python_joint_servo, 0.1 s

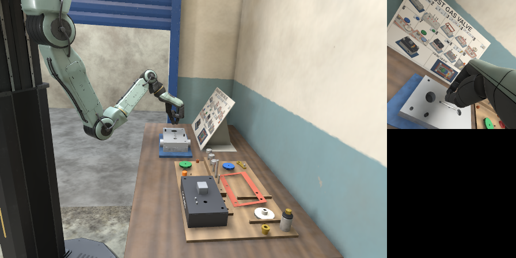R joints -69 18 111 -32 -99 38, 373 477 931, 7 2 -100, 96 28 7, 0, tips 20 48 149, 22 64 151, 8 53 89, -13 49 79. Torso joints 629. Base. Camera 748 -782 1343, -20 92 -32, 97 23 7
arm.servo_j([-1.197, 0.310, 1.933, -0.557, -1.725, 0.672])
arm.gripper.move(0.000)
arm.move_thumb(0.020, 0.048, 0.149)
arm.move_index(0.022, 0.064, 0.151)
arm.move_middle(0.008, 0.053, 0.089)
arm.move_ring(-0.013, 0.049, 0.079)
torso.move(0.629)
base.move(0.000, 0.000, 0.000)

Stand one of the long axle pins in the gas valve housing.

arm.servo_j([-1.196, 0.306, 1.925, -0.556, -1.714, 0.678])
arm.move_thumb(0.020, 0.052, 0.147)
arm.move_index(0.023, 0.058, 0.149)
arm.move_middle(0.008, 0.053, 0.085)
arm.move_ring(-0.013, 0.049, 0.075)
